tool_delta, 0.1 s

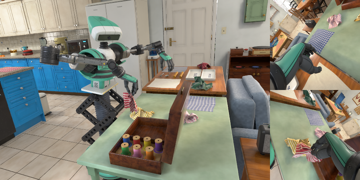R -52 385 1096, 0 100 0, 96 0 26, 0, tips 14 35 125, 21 50 126, 4 49 126, -12 47 121, -28 49 109. L 223 353 1510, 0 100 0, -63 0 78, 60, tips 15 -9 125, 21 -84 125, 4 -84 125, -12 -84 122, -28 -87 109. Base. Camera 564, -3 32 95, 100 9 0

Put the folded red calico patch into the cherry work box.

R474477501500500517501t502514496i499492497m500494497r500501500l500500500 L500500500500500500499t500500500i500500500m500500500r500500500l500500500 B500500500
